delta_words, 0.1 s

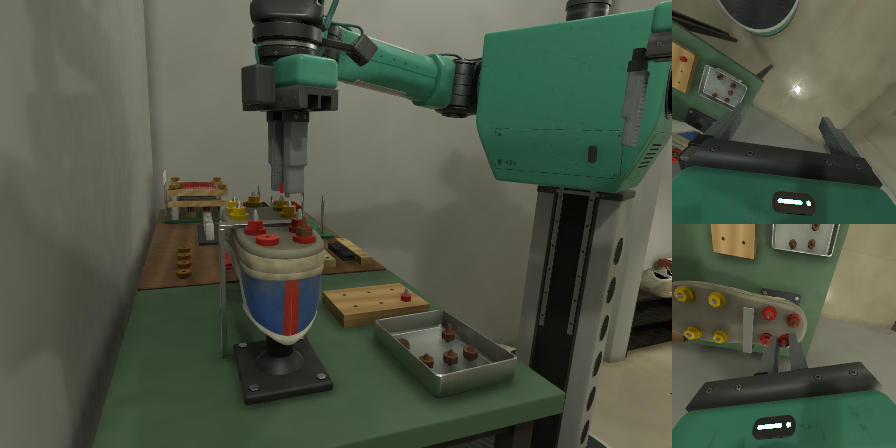R -51 52 450, 1 100 0, 64 -1 -77, 15. L 348 -9 399, 1 100 0, 69 0 -72, 110. Camera 286, 1 21 98, 100 -4 0

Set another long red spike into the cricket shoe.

R left 16 down 7 near 20 ccw 2 close 15 L right 0
